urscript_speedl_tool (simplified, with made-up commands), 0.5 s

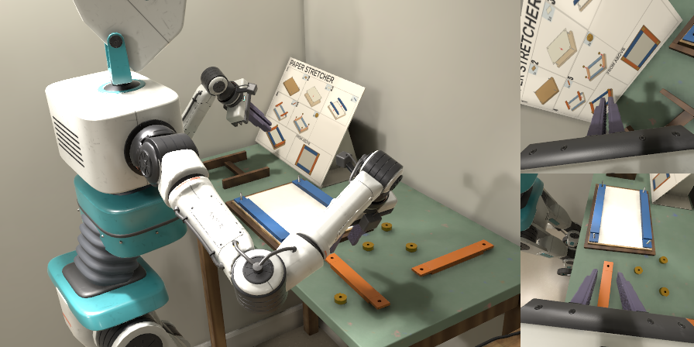R 128 692 1092, -22 85 47, 90 0 43, 46. L -26 650 1703, 51 72 47, -13 61 -78, 6. Base. Camera 771, -3 43 90, 100 7 0

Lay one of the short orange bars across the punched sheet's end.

right: speedl(in_tool([-0.021, 0.003, 0.023, 0.00, 0.00, 0.00]), a=5)
right: rq_move(164)
left: speedl(in_tool([0.000, 0.000, 0.000, 0.00, 0.00, 0.00]), a=5)
left: rq_move(239)
set_base([0.000, 0.000, 0.000])
